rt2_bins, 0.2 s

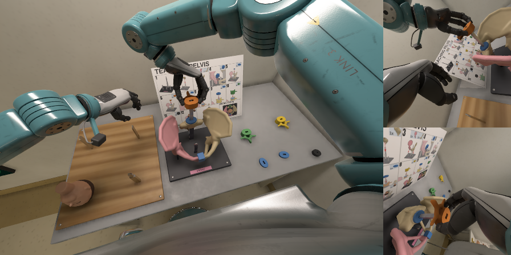R 469 -104 253, -42 0 -91, -2 -100 1, 41, tips 15 18 124, 24 73 126, 6 74 126. L 499 100 220, 31 -11 -95, -66 69 -29, 32, tips 15 -23 125, 23 -70 126, 7 -70 125. Base. Head -15 55. Camera 142 -19 577, 55 -15 -82, -26 -97 0

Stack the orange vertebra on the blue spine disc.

0 128 128 108 128 128 128 188 128 128 128 128 128 128 128 128 128 128 128 128 128 128 128 171 128 128 128 128 128 128 128 128 128 128 128 128 128 128
